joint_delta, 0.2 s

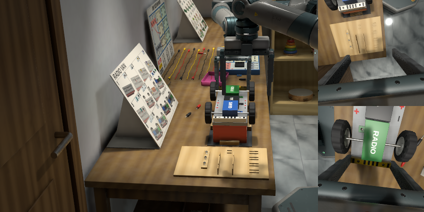R joints 91 31 -91 126 90 -89 -165, 459 -89 106, 1 0 -100, 99 -17 1, 115. L joints 118 69 -99 114 106 -102 126, 488 419 267, 0 0 -100, -99 17 0, 124. Torso joints 609. Base. Camera 718 1789 760, 3 -93 -36, -100 -1 -6

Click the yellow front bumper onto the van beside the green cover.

R492499493498489503501490 L500499500499500500499500 B500500500
